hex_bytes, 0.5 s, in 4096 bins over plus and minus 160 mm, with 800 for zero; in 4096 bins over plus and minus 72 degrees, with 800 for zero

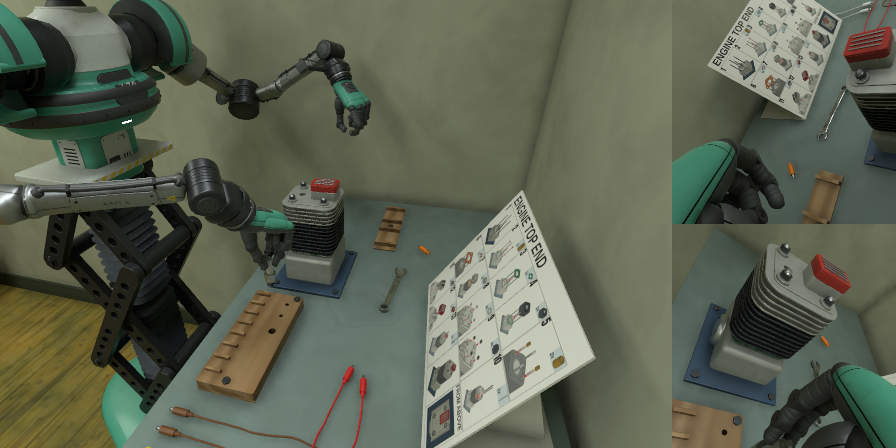R -131 407 583, 2 100 2, 59 -3 81, 3, tips 15 38 125, 24 55 125, 7 57 126, -10 41 57, -22 41 51. L 30 304 1019, 0 100 2, -56 -2 83, 10, tips 18 -29 106, 18 -64 108, 7 -44 74, -10 -40 66, -21 -39 59. Base. Camera 582, -1 49 87, 100 1 0

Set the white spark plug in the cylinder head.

8AAADD4068038095C1FFF8008008008008008008008008008028127F5800800800800800800800800800E55800800800800800800800800800800800800800800800800800800
